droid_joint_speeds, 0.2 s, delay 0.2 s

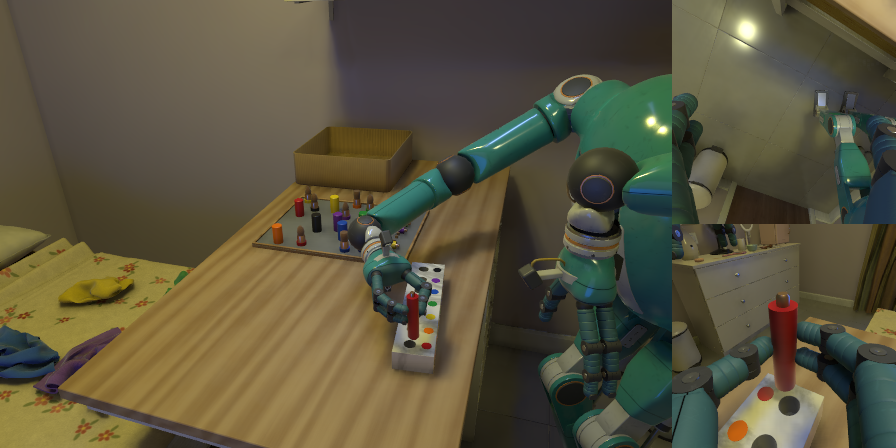R joints 83 17 -51 49 138 -60 0, 546 184 892, -21 97 -15, 98 21 -1, 14, tips 0 -16 145, 12 16 146, -12 15 146. L joints 112 109 -87 125 -75 83 -51, 375 378 954, 0 0 -100, 0 -100 0, 126, tips 0 75 145, 12 -74 147, -12 -74 147. Torso joints 418. Camera 706 899 1411, -5 -90 -44, -100 8 -4

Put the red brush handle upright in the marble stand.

[-0.04, 0.03, -0.01, 0.01, -0.07, 0.00, -0.12, 1.00, 0.000, 0.000, 0.000, 0.000, 0.000, 0.000, 0.000, 0.000, 0.000, 0.00, 0.00, 0.00, 0.00, 0.00, 0.00, 0.01, 0.00, 0.000, 0.000, 0.000, 0.000, 0.000, 0.000, 0.000, 0.000, 0.000, 0.000]
